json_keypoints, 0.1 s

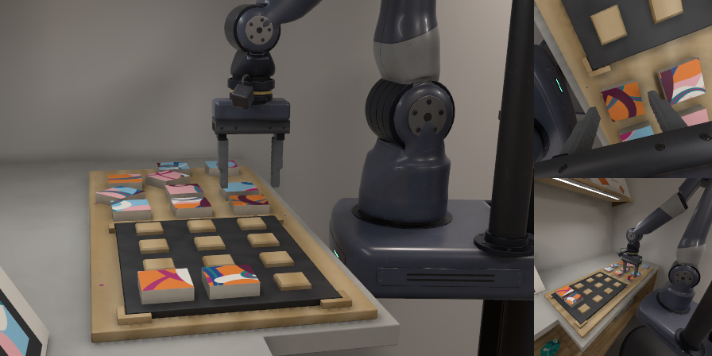R 313 73 64, 0 1 -100, 99 15 0, 67. Camera 323 1143 338, -3 -97 -25, -100 3 2
{"arm": {"points": [312.9, 71.7, 183.6, 269.4, 66.5, 63.6, 355.8, 79.4, 63.5]}}

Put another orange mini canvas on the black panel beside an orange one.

{"arm": {"points": [313.0, 63.9, 181.3, 269.8, 57.6, 61.3, 356.2, 70.5, 61.3]}}
